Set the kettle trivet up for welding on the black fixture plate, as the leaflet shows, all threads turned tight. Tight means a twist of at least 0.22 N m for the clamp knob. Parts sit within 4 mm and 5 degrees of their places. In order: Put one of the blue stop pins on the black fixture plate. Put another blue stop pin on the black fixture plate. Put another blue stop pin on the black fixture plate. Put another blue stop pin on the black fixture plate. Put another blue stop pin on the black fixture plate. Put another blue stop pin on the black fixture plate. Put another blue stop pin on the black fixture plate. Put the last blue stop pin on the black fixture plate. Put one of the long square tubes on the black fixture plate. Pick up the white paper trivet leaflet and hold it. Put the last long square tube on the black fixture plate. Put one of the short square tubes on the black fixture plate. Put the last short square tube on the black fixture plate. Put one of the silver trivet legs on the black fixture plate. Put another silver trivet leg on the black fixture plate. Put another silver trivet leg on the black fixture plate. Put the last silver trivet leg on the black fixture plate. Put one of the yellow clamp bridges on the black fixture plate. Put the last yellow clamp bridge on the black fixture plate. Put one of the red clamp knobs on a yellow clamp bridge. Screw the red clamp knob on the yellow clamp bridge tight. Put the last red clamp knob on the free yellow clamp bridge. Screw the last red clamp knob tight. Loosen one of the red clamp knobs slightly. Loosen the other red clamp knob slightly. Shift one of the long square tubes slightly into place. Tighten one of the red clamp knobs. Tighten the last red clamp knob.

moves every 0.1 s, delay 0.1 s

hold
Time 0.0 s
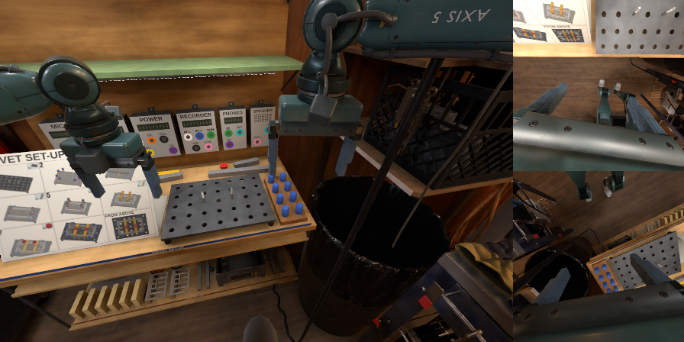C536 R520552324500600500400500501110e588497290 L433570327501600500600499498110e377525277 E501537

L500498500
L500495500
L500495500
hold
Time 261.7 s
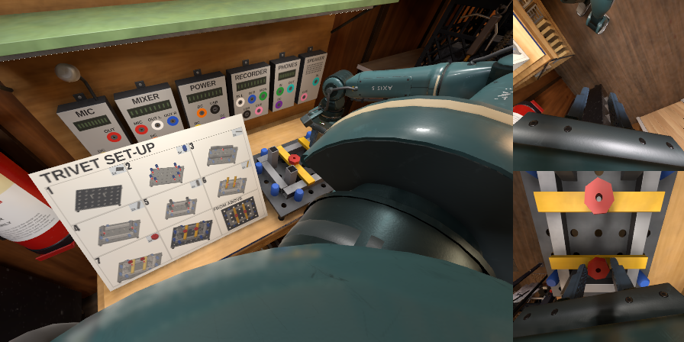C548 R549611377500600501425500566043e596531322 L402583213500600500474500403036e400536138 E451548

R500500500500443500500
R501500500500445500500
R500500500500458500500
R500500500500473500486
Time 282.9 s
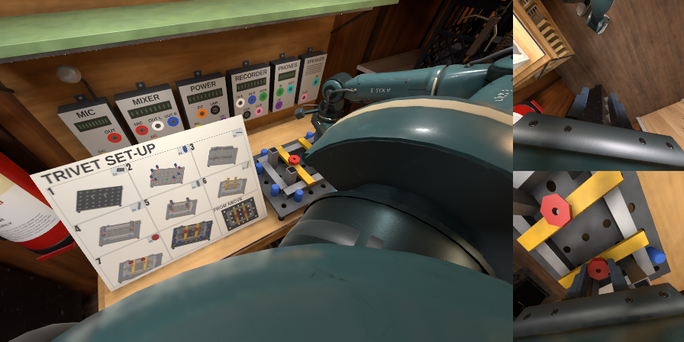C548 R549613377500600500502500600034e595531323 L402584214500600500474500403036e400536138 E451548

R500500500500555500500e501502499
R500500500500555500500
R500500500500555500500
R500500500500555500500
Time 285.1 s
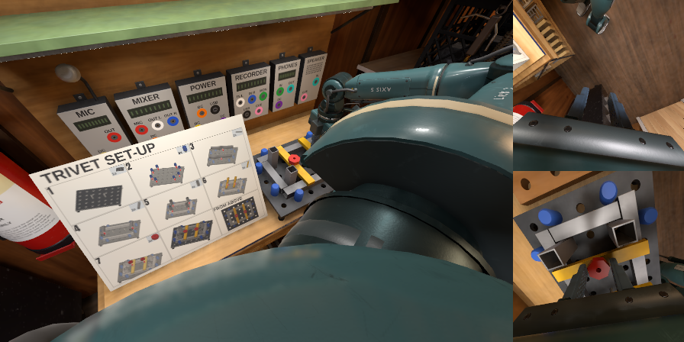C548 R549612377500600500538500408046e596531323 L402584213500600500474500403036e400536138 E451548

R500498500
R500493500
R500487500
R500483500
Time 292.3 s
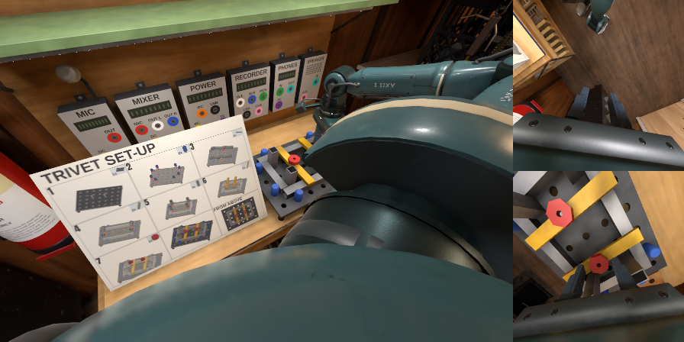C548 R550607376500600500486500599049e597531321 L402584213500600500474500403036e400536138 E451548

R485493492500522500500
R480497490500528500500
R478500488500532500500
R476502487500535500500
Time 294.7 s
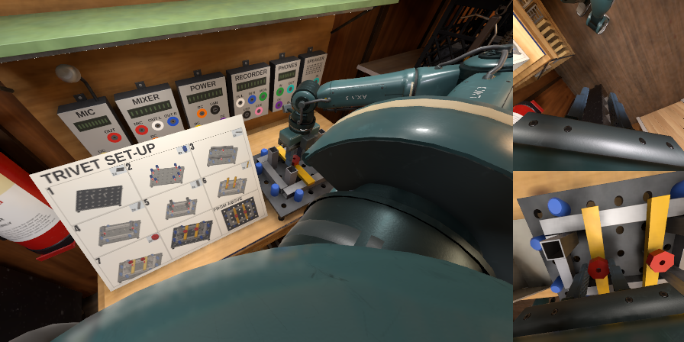C548 R528612364500600500583500556034e590534329 L402584213500600500474500403036e400536138 E451548

hold
R500500500500498500500
R500500500500490500500
R500500500500479500500
R500500500500464500500
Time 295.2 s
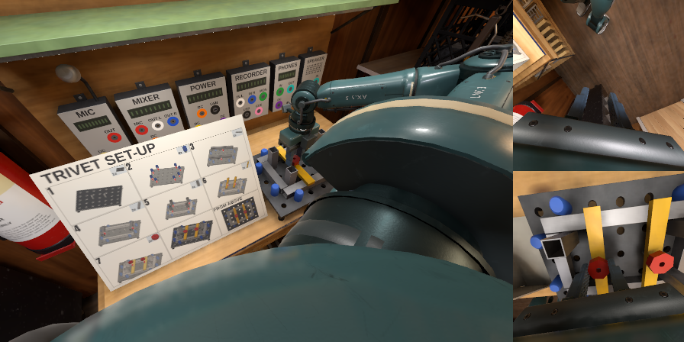C548 R528612364500600500580500561034e590533329 L402584213500600500474500403036e400536138 E451548

R500500500500453500500
R500500500500449500500
R500500500500449500500
R500500500500449500500
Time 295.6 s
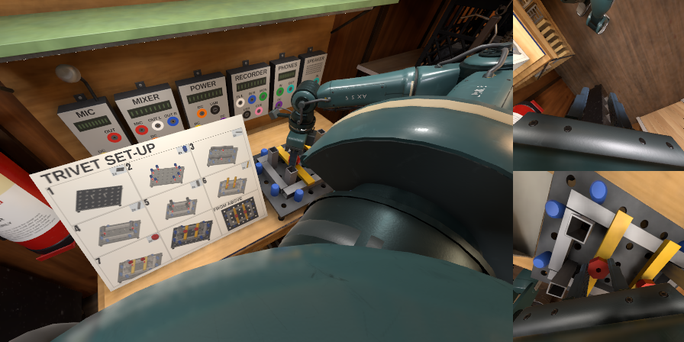C548 R528612364500600500528500596034e590533330 L402584213500600500474500403036e400536138 E451548

R500500500500451500500e501502500
R500500500500462500500
R500500500500475500500
R500500500500487500500
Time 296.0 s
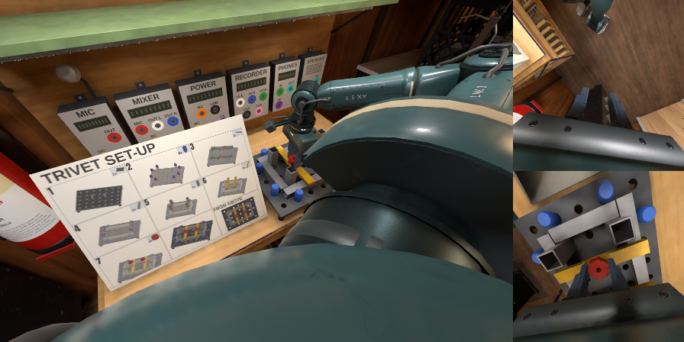C548 R527612364500600500460500592033e590533329 L402584213500600500474500403036e400536138 E451548

hold
hold
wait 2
R500500500500500500516
hold
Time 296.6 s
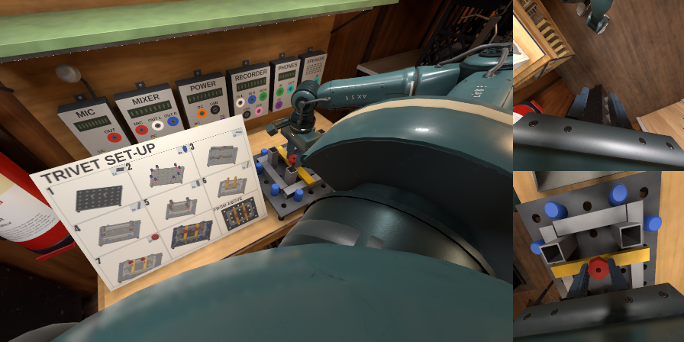C548 R528612364500600500450500586033e590533330 L402584213500600500474500403036e400536138 E451548

hold
hold
R500497500
R500492500
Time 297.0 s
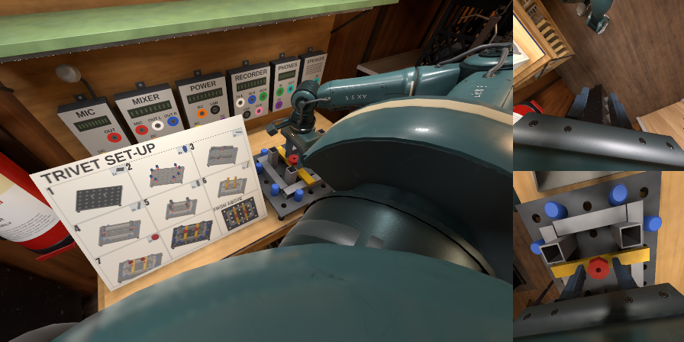C548 R528612364500600500449500586049e590533330 L402584213500600500474500403036e400536138 E451548

R500487500
R500484500
R510485494
R529491484499501499500
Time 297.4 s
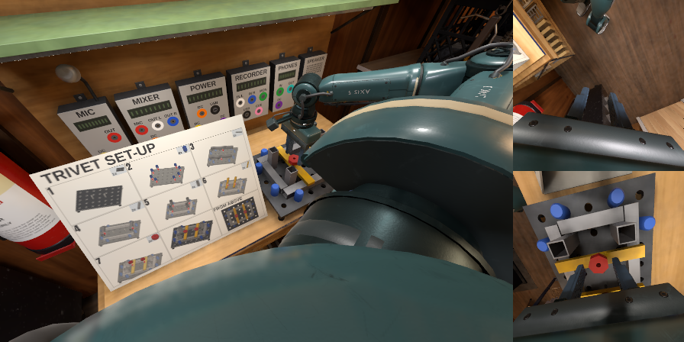C548 R528607364500600500450500586049e591533328 L402584213500600500474500403036e400536138 E451548

R541502478499502499500e524491464
R542512479e522492463
R533520485500501500489e514492474
R520524493500501500500e506496489
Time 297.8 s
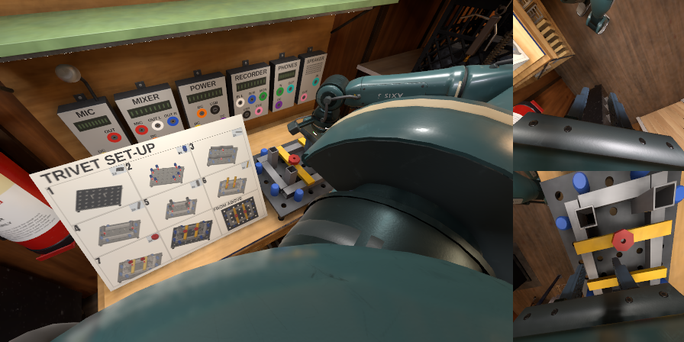C548 R545609356501600500451501587049e601528312 L402584214500600500474500403036e400535138 E451548

R510519499
R504509501500500501500
hold
hold
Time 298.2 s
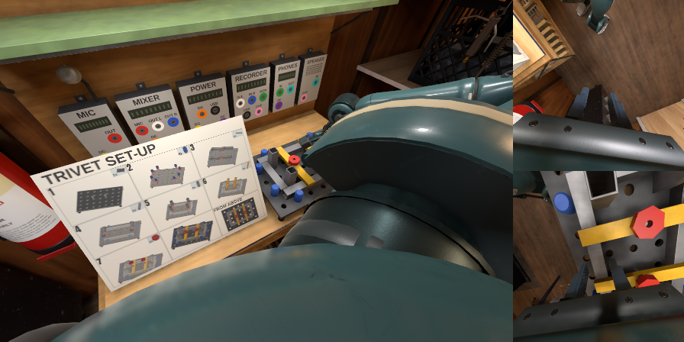C548 R549616355500600500452500587038e602528312 L402585213500600500474500403036e400536138 E451548

R499499500
hold
hold
R500506500
R500512500
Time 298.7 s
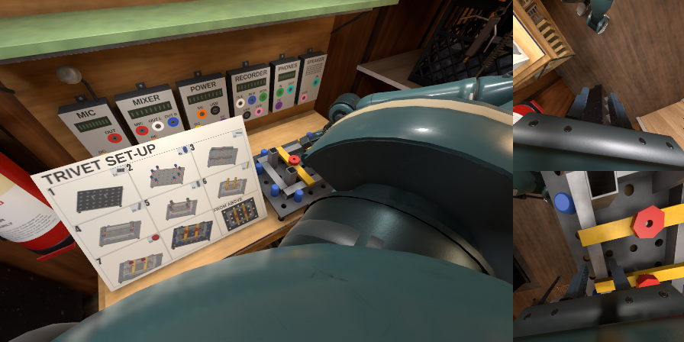C548 R549616355500600500452500588038e602528312 L402585214500600500474500403036e400536138 E451548

R500515500
R500516500
R500511500
R500505500
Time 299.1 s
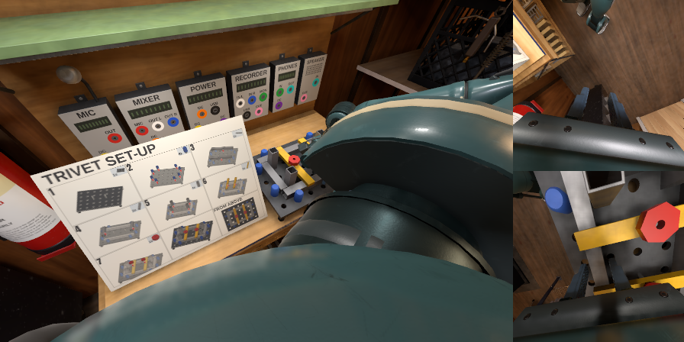C548 R549622355500600499452500588038e600529315 L402585213500600500474500403036e400536138 E451548

hold
hold
R500500500500499500462
hold
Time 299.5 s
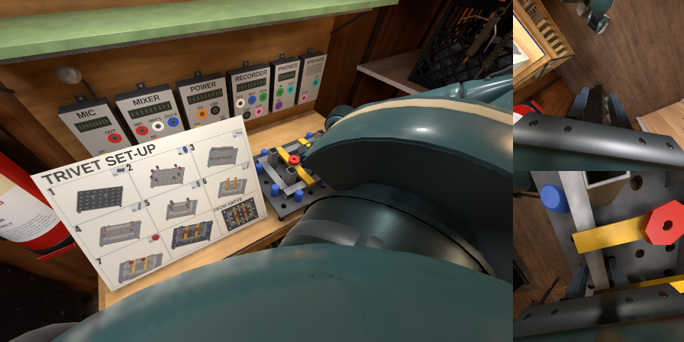C548 R549623355500600500451500587038e600529315 L402585213500600500474500403036e400536138 E451548

hold
hold
hold
hold
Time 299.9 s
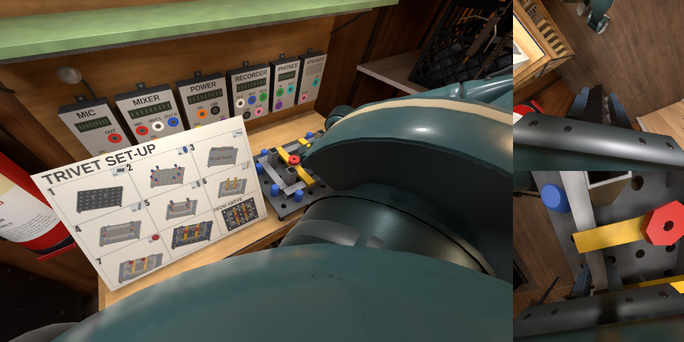C548 R549623355500600500451500587025e600529315 L402585214500600500474500403036e400536138 E451548

hold
R499500500
R498500499
R497500499
R496500498
hold
R497500499500500500500
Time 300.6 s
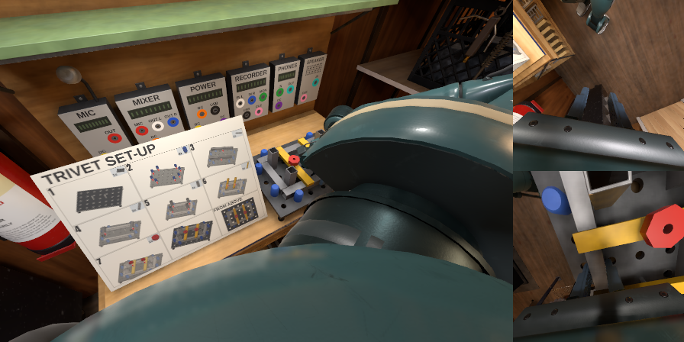C548 R548623354500600500451500587025e600529316 L402584213500600500474500403036e400536138 E451548

R498500499
hold
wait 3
R499500499500500500513
hold
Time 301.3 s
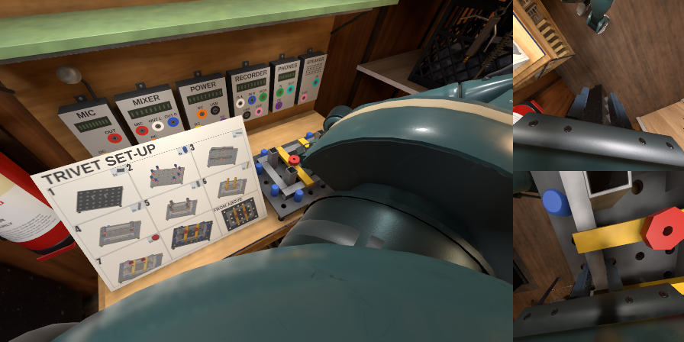C548 R548623354500600500451500587025e600529316 L402584213500600500474500403036e400536138 E451548

hold
hold
R500499500
R500496500
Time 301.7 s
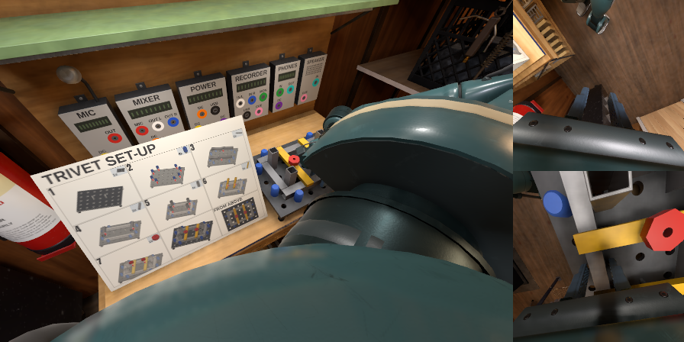C548 R547623354500600500451500587038e600529316 L402585213500600500474500403036e400536138 E451548

R499490500
R496483501
R493477502501500501500e504502492
R489475504
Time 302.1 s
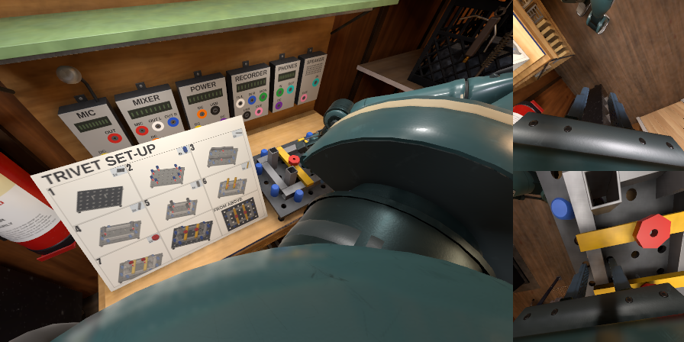C548 R546617354500600500451500587038e600528314 L402584213500600500474500403036e400536138 E451548

R486475506501501501511
R483478509
R481483510
R480489511
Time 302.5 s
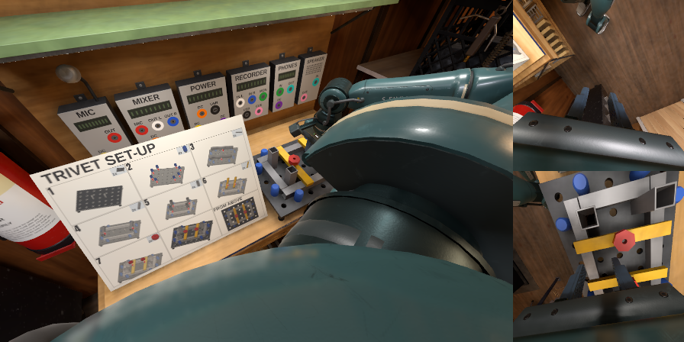C548 R538606358498600501452498588049e599530316 L402584213500600500474500403036e400536138 E451548

R480496512
R481501512500500499500
R483504511499499499500
R486506509
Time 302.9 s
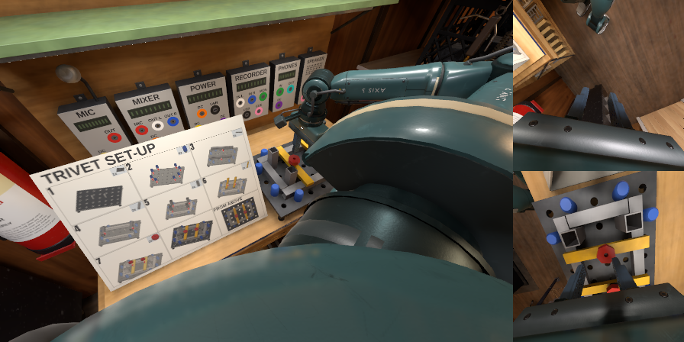C548 R531605362499600501452499588049e595531323 L402584214500600500474500403036e400536138 E451548

R490505506499500499500
hold
hold
hold
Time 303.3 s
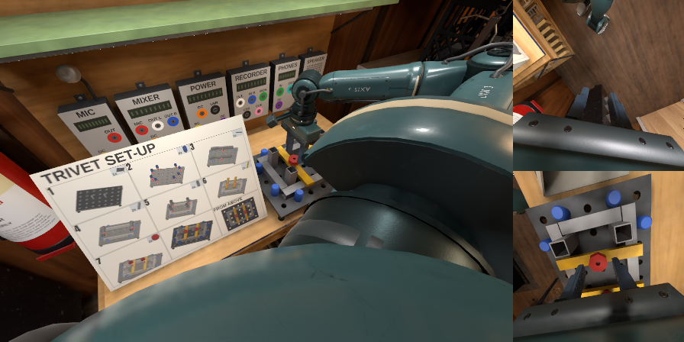C548 R527607365500600500451500587049e591533329 L402584213500600500474500403036e400536138 E451548

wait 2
R500501500
R501503500
R501506500
R501508500
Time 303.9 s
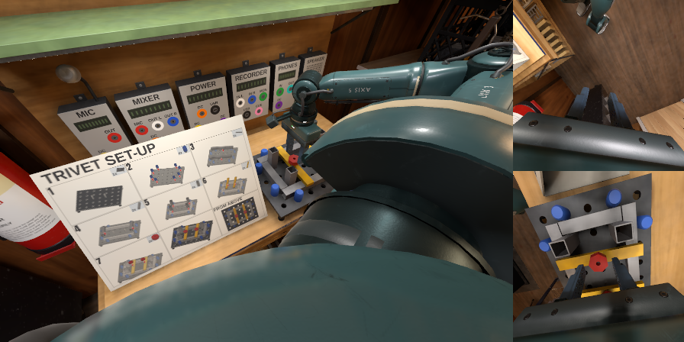C548 R528607365500600500451500587049e591533329 L402584213500600500474500403036e400536138 E451548

R500510500
R500511500
R500508500
R500504500
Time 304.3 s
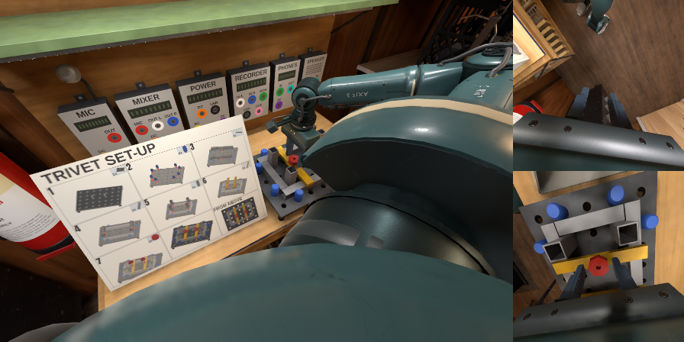C548 R528612364500600500451500587049e590533329 L402584213500600500474500403036e400536138 E451548

hold
hold
R500500500500500500460
R500500500500500500460
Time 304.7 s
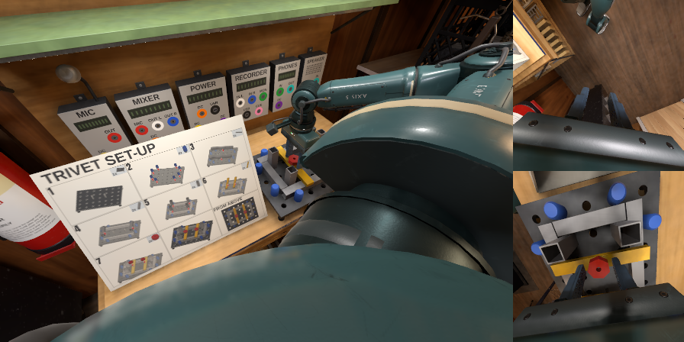C548 R528612364500600500451500587049e590533330 L402584213500600500474500403036e400536138 E451548

R500500500500500500460
R500500500500500500464
hold
hold
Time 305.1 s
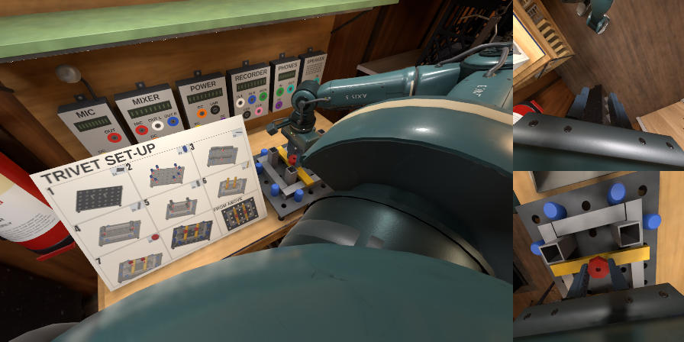C548 R528612365500600500451500587034e590533330 L402584213500600500474500403036e400536138 E451548

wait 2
R500500499500519500500
R500500499500538500500
R500500499500543500500e502502499
R500500500500543500500
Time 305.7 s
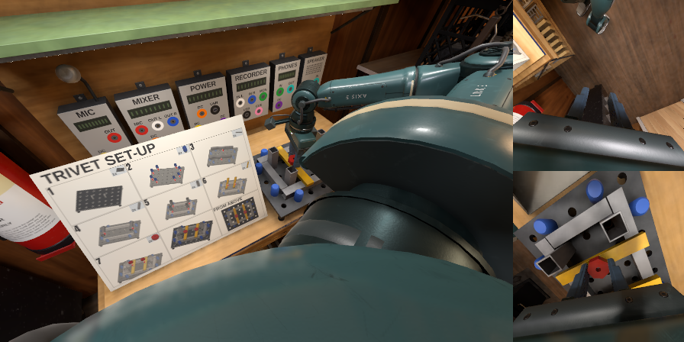C548 R528612364500600500486500599034e590533329 L402584213500600500474500403036e400536138 E451548

R500500500500544500500
R500500500500544500500
R500500500500544500500
R500500500500543500500
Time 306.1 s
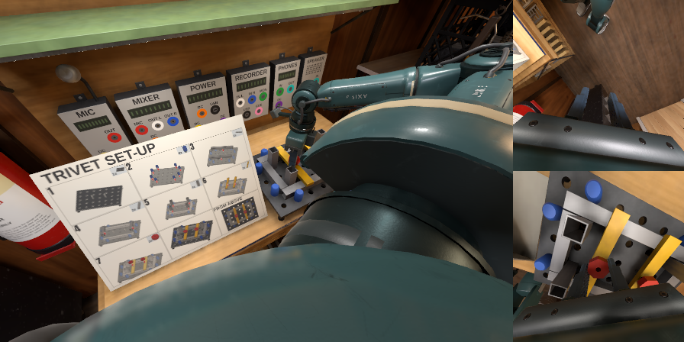C548 R528612364500600500557500582034e590533329 L402584213500600500474500403036e400536138 E451548

R500500500500535500500
R500500500500525500500e501504500
R500500501500514500500
hold
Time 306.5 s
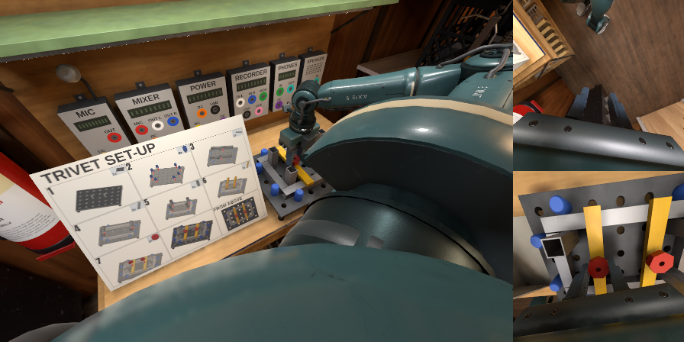C548 R528612364500600500582500557034e591533329 L402584213500600500474500403036e400536138 E451548

hold
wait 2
R500500501500502500515
hold
R500500500
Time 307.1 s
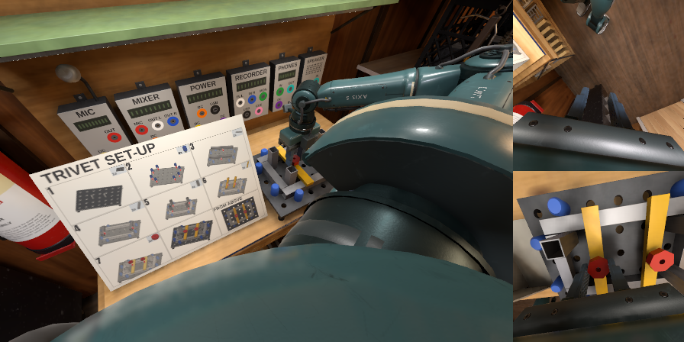C548 R528612365500600500583500555039e591533329 L402584214500600500474500403036e400536138 E451548

hold
R500497499
R500493500
R500487500
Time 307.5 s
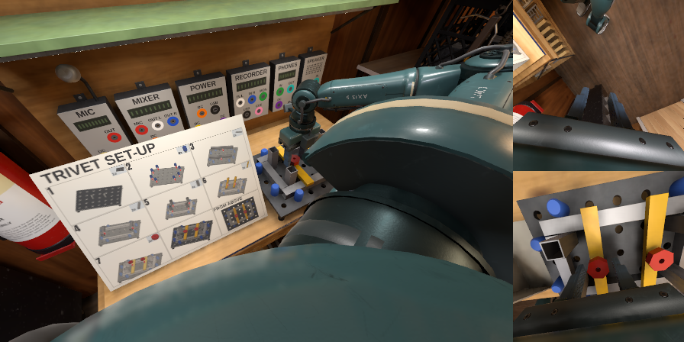C548 R528611364500600500584500554049e591533329 L402584213500600500474500403036e400536138 E451548

R500483500
R505484502500494500500
R512489507500483500500
R520494511500474500500
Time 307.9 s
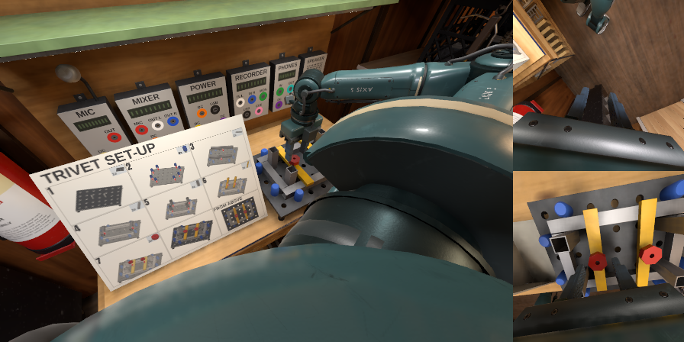C548 R529605365500600500582500557049e592533327 L402584214500600500474500403036e400536138 E451548

R526498514500467499500
R529502516500463500500
R529504516500461500500e507501491
R527505515500464500500
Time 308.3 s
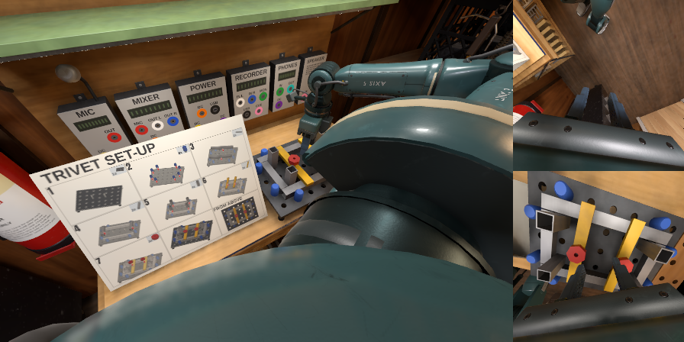C548 R539604371500600500547500588049e595531323 L402584214500600500474500403036e400536138 E451548

R523505513500469500500
R517505508500479500500
R507502504500490500500
R501500501
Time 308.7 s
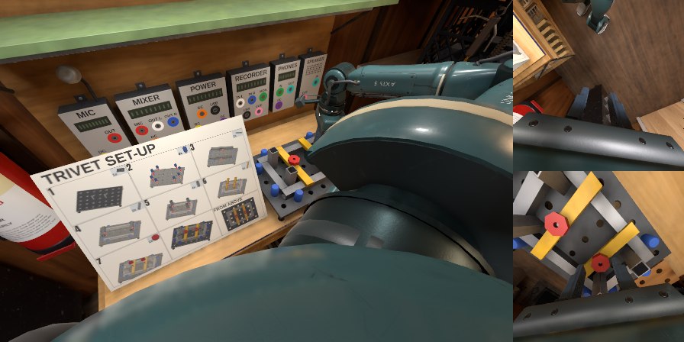C548 R550607376500600500502500600049e597532321 L402584214500600500474500403036e400536138 E451548

R499500500
hold
hold
R500504500
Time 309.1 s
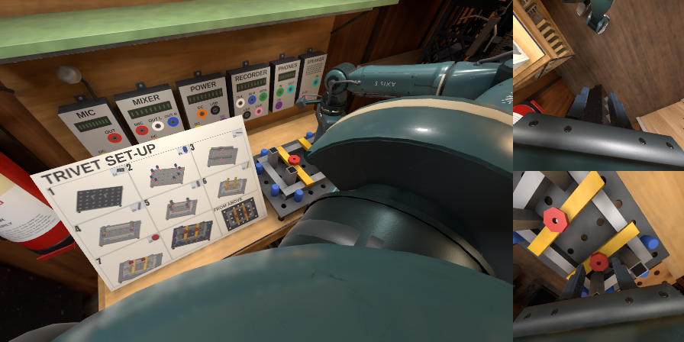C548 R549607376500600500501500600049e597532321 L402584213500600500474500403036e400536138 E451548

R500509500
R500512501
R500512500
R500509500
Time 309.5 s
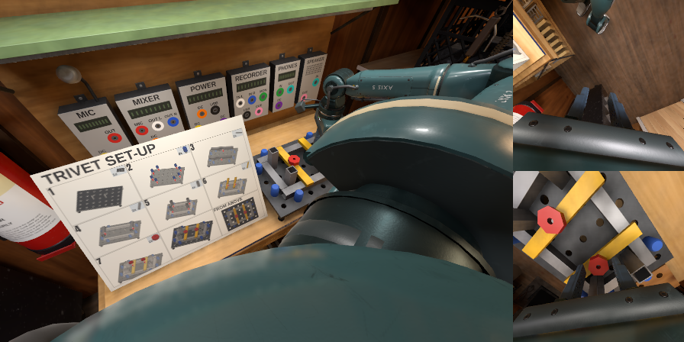C548 R549611377500600500501500600049e596532322 L402584213500600500474500403036e400536138 E451548

R500505500
hold
R500500500
R500500500500500500460
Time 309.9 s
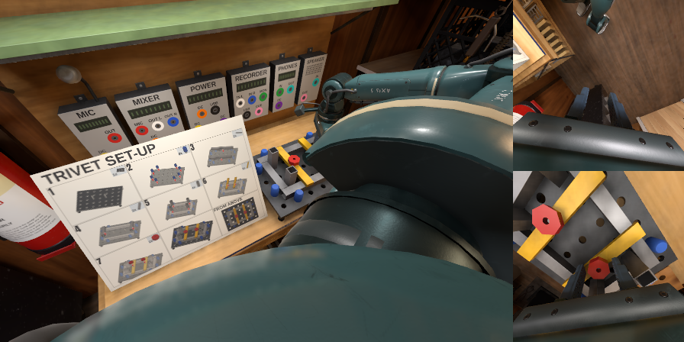C548 R549613377500600500501500600049e596532322 L402584213500600500474500403036e400536138 E451548

R500500500500500500460
R500500500500500500460
R500500500500500500464
hold
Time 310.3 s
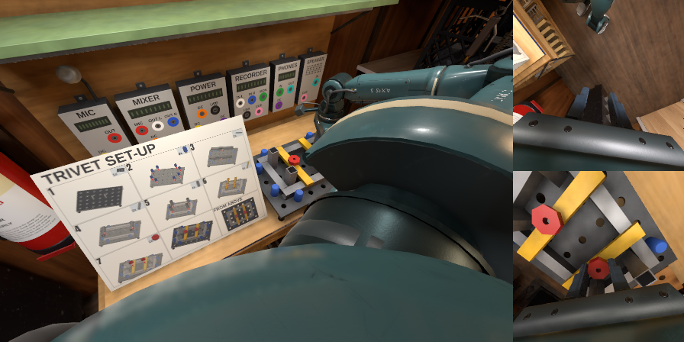C548 R549613377500600500501500600035e596532323 L402584213500600500474500403036e400536138 E451548

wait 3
R500499500500523500500
R500499500500546500500e500502500
R500499500500553500500
R500499500500554500500
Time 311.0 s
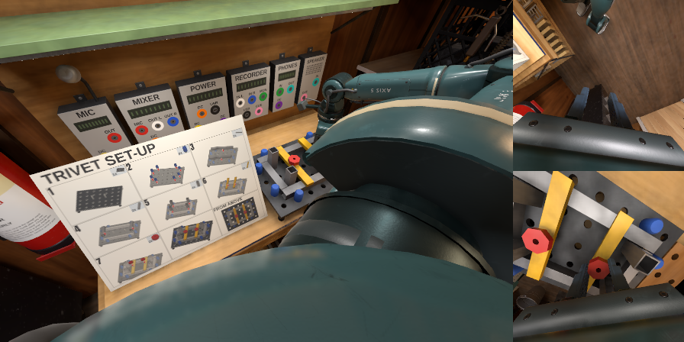C548 R549612377500600500544500590035e596532322 L402584213500600500474500403036e400536138 E451548

R500499500500554500500e500501500
R500499500500552500500
R500499500500540500500
R500499500500526500500
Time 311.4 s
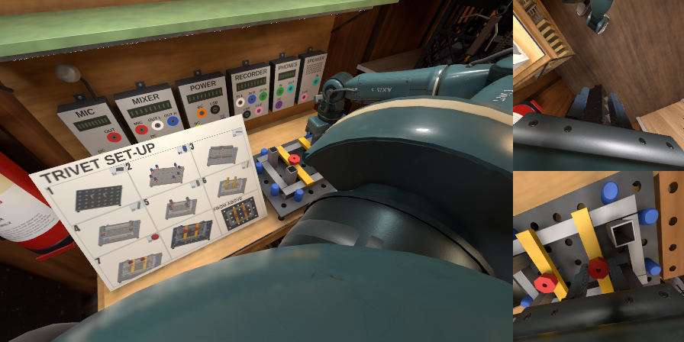C548 R549612377500600500594500533035e596532322 L402584213500600500474500403036e400536138 E451548

R500499500500514500500
L500500500
hold
hold
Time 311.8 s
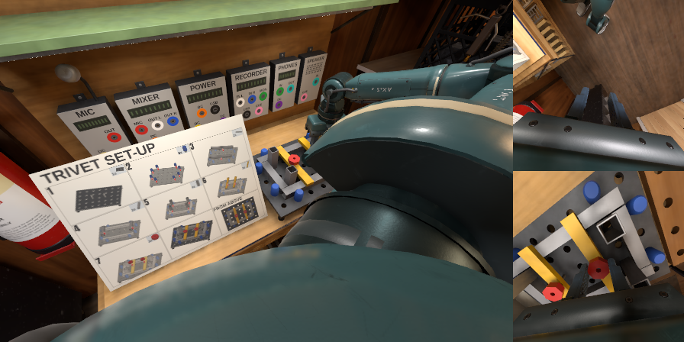C548 R549612377500600500598500518035e596531322 L402584214500600500474500403036e400536138 E451548

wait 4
R500498500
hold
hold
R499498500500502500514
hold
hold
hold
